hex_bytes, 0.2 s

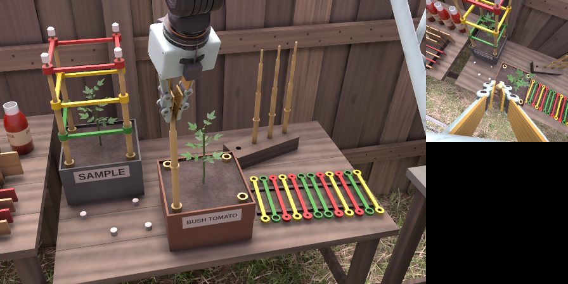R -90 535 874, -18 93 33, 88 0 47, 11. Base. Camera 1000, 1 58 81, 100 -1 0

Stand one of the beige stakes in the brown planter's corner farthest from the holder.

7B28008C5800800800FFF800800800
